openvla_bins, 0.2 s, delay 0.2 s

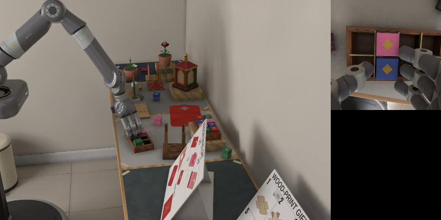R -158 95 2094, 26 86 44, 33 35 -88, 41, tips 0 -32 176, 30 27 177, 0 33 179, -30 26 177. Base. Camera 1087, 0 -89 -45

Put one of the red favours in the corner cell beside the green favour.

128 120 124 128 128 128 67 128 130 128 128 126 128 128 126 127 128 127 128 128 128 128
